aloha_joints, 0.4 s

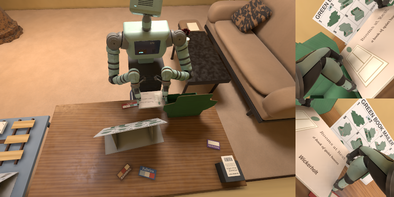R joints 25 14 -29 130 50 -134 84, 412 -95 896, 2 -1 -100, 100 8 2, 52, tips 8 -8 103, 17 35 54, 2 78 104. L joints 31 26 -37 131 56 -130 95, 412 97 894, 3 1 -100, -99 9 -3, 52, tips 9 7 103, 17 -35 53, 1 -79 106. Torso joints 243. Base. Camera 961 -101 1769, -54 7 -84, 11 99 2
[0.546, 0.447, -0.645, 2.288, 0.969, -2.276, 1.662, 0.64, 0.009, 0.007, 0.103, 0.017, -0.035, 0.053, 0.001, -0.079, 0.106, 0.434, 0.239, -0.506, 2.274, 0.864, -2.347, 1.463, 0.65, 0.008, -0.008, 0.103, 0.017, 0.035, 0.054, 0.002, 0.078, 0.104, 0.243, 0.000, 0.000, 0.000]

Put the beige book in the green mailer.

[0.555, 0.423, -0.654, 2.280, 0.975, -2.294, 1.678, 0.60, 0.030, 0.004, 0.103, 0.017, -0.035, 0.053, 0.009, -0.078, 0.106, 0.441, 0.230, -0.520, 2.272, 0.864, -2.341, 1.465, 0.47, 0.023, -0.004, 0.105, 0.017, 0.035, 0.054, 0.010, 0.076, 0.104, 0.243, -0.006, 0.112, -0.006]
